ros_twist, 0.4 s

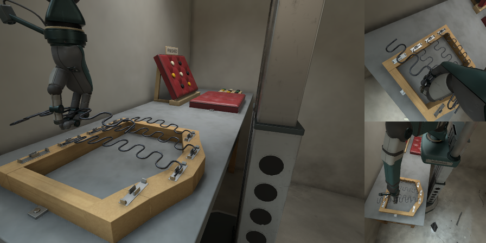R 318 398 958, -6 60 -79, 9 -79 -61, 0, tips 17 49 119, 21 66 125, 4 59 124. Base. Camera -11 629 1072, 31 -89 -32, -94 -34 2

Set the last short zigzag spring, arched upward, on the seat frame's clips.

twist: {linear: {x: -0.069, y: 0.061, z: -0.059}, angular: {x: -0.01, y: 0.00, z: -0.36}}
gripper: {position: 0.000}
thumb: {thumb_x: 0.000, thumb_y: 0.000, thumb_z: 0.000}
index: {index_x: 0.000, index_y: 0.000, index_z: 0.000}
middle: {middle_x: 0.000, middle_y: 0.000, middle_z: 0.000}
cmd_vel: {linear: {x: 0.000, y: 0.000}, angular: {z: 0.000}}
